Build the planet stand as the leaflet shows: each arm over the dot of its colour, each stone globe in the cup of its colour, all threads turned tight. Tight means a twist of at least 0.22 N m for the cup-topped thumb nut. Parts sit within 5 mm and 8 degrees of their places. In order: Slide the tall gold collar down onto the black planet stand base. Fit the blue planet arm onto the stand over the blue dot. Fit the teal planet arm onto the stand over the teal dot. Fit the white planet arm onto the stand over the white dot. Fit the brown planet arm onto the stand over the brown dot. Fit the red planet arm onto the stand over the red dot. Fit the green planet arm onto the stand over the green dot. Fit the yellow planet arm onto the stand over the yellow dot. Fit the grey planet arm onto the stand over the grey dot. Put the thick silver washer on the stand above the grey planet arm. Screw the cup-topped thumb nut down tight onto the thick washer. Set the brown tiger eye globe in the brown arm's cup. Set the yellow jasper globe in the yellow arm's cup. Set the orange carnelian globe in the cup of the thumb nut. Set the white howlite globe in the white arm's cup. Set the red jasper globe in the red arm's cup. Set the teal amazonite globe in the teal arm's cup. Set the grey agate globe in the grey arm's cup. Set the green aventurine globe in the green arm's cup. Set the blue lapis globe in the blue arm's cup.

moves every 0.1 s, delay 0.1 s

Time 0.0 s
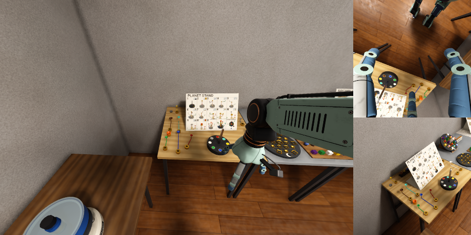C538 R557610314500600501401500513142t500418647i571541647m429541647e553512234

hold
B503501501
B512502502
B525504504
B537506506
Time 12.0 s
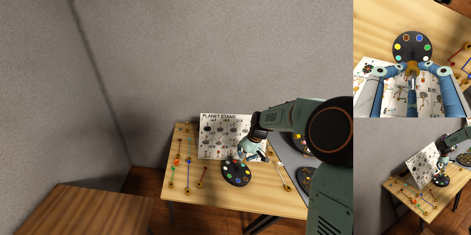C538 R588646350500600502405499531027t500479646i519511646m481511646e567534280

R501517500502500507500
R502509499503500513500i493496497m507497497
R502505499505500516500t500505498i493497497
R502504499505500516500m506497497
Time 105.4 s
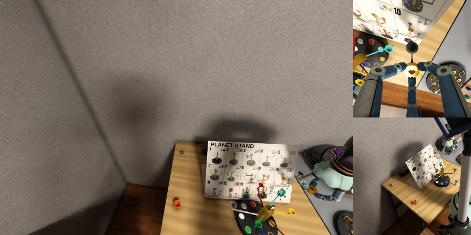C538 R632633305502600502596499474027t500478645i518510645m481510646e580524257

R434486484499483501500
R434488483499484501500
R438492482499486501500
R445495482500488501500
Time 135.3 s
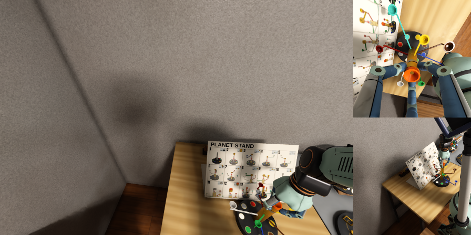C538 R588632291500600502468501405028t500478646i519510646m481511645e554513234

R499501500500498500500t500509496i489494495m509492495
R499501500500496500500t500502499i498499499m502499499
R499501500500493500500t500498500i501501500m499501500
R499501500500486500500t500497500i503502500m497502500
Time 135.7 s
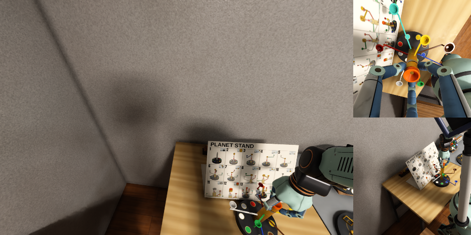C538 R588632291500600502472501404030t500477646i519511646m480511646e554513234

R499501500500468500500t500497500
R500500500500451500500
R500500500500444500500i501500500
R500500500500443500500i502501500m499501500
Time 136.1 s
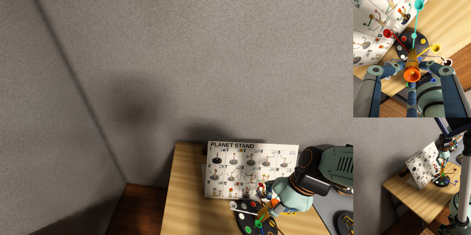C538 R588632291500600501526501404036t500474646i522513646m477512645e554513234

R500499500500442499500t500499500
R500499500500442499500m499501501
R500499500500442500500t500498501i501501501m499501501
R500500500500442500500i501501501m499501501
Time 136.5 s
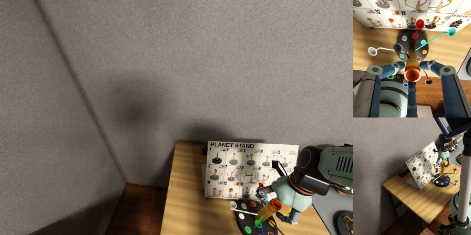C538 R587632291501600501591500458038t500473646i524514646m476513646e554513234

R500500500500442500500
R500500500500442500500m499501500
R500500500500443500500
R500500500500443500500
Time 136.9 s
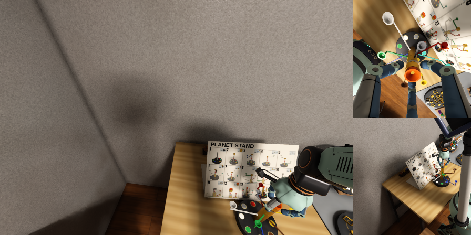C538 R587632291501600501590499543041t500472647i524514647m476514647e554513234

R500500500500442500500
R500500500499443500500
R500500500499442500500
R500500501500442500500
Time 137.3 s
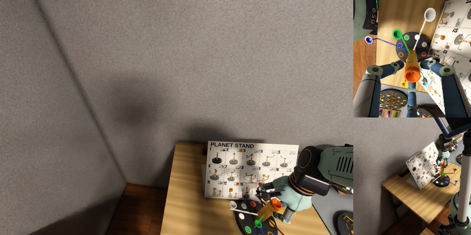C538 R587632291501600501526499597041t500472647i524515647m475514646e554513234

R500500500500443500500
R500500500500442500500
R500500500500442500500
R500500500500442500500
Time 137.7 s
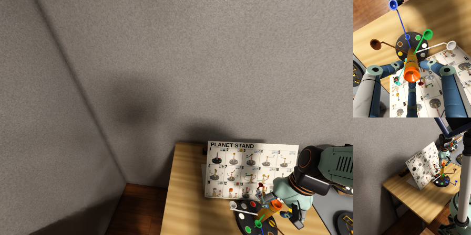C538 R587632291500600501442499582042t500472647i524515647m475515646e554513234

R500500500500442500500
R500500500500442500500
R500500500500442500500
R500500500500442499500
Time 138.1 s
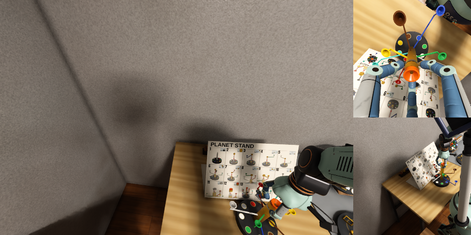C538 R587632291500600501400500509042t500472647i524515647m475515646e554513234

R500500500500443499500
R500500500500446500500
R500500500500466500500
hold
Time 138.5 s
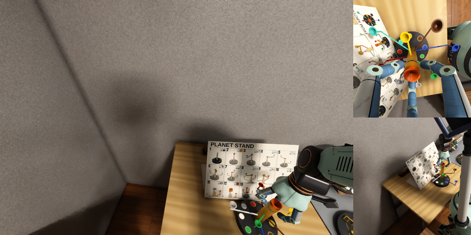C538 R587632291500600501424501435041t500472647i524515647m475515646e554513234

hold
hold
R501500500t500511500i491494500m510494500
R501499500500501500500t500504499i495496498m505497499
R501499500500503500500t500504500i496497500m503498500
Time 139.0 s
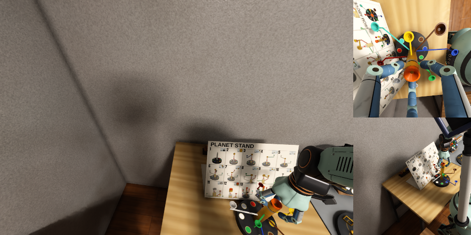C538 R588632291501600501427501431039t500473647i523514647m476514647e554513234

R500500500500505500500t500503499i497498499m502499499
R500500500500510500500t500510497i489494496m510494496
R500500500500519500500t500515494i482490491m518489491
R500500500500535500500t500512495i484492492m515491493
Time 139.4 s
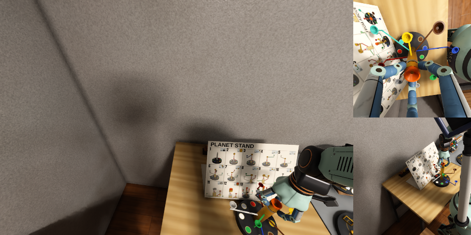C538 R588632291501600501422501438030t500478647i520511647m480512646e554513234

R500500500500549500500m514491493
R500499500500555500500t500512495i484492492m514490493
R500499500500557500500t500514494i482491491m516489491
R500500500500557500500t500516493i480490489m518488490
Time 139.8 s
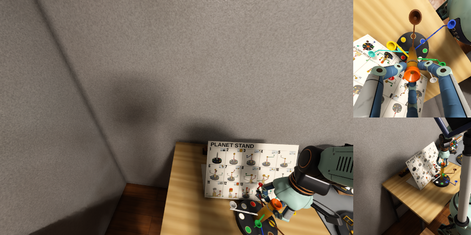C538 R588632291501600501400501499028t500479646i519510646m481512646e554513234

R500499500500557500500i479490488m519487489
R500499500500558500500i479490489
R500499500500557500500
R500499500501556500500
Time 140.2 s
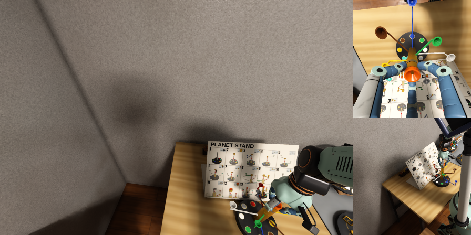C538 R588632291501600501434500575027t500479646i519510646m481511646e554513234

R500499500501557500500
R500499500500557500500
R500499500500557500500
R500499500500557500500
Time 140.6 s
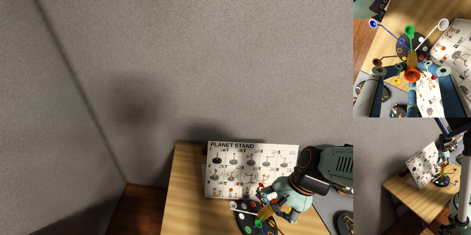C538 R588632291501600501513499599027t500479646i519511646m481511646e554513234

R500499500501558500500
R500499500501557500500
R500499500500557500500
R500499500500558500500
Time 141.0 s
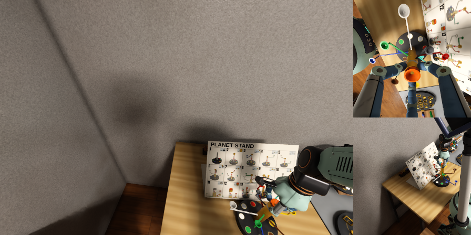C538 R588632291501600501583499555027t500479646i519511646m481511646e554513234

R500499499500558500500
R500499499500557500500
R500499499500557500500
R500499499500557500500
